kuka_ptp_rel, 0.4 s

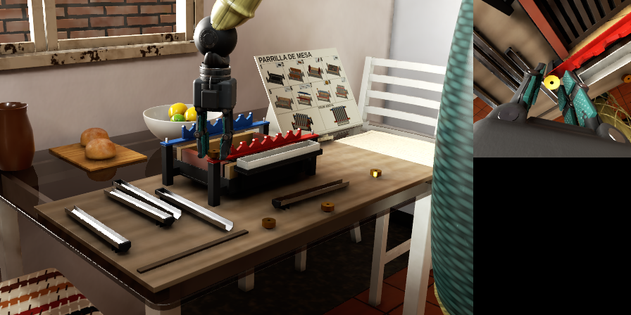R joints 137 1 13 105 -17 -34 85, 726 -112 166, 0 1 -100, -88 -47 0, 34. Torso joints 626. Base. Camera -75 756 515, 62 -73 -30, -76 -65 2

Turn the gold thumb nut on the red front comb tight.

PTP_REL {A1 -2.59, A2 8.34, A3 7.64, A4 0.16, A5 -18.04, A6 -4.09, A7 -33.88}
